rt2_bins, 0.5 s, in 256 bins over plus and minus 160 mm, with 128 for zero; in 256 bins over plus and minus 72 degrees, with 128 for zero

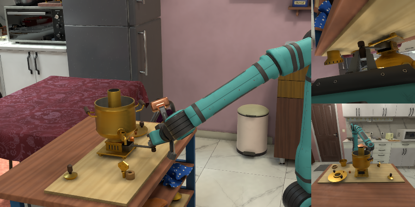R 628 -77 69, 42 -70 -58, 85 52 -1, 16. Camera 589 1464 722, 2 -95 -31, -100 -1 -3

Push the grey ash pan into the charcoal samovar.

0 146 121 126 128 128 128 254
